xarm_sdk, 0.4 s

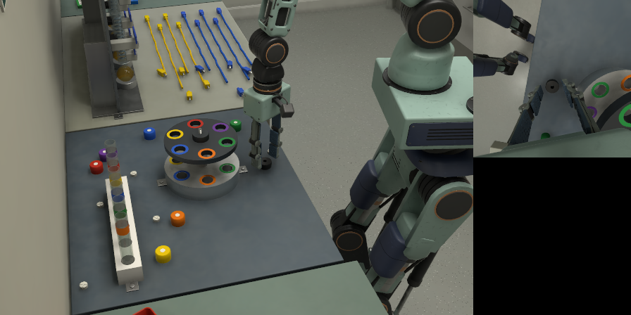R 365 17 40, 0 0 -100, 73 68 0, 48. Camera 463 1125 853, -2 -80 -59, -100 3 -1
arm.set_servo_cartesian([365.2, 16.7, 40.4, -179.9, -0.1, 132.9])
arm.set_gripper_position(298)

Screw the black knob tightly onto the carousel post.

arm.set_servo_cartesian([365.4, 16.9, 27.2, -180.0, 0.0, 132.9])
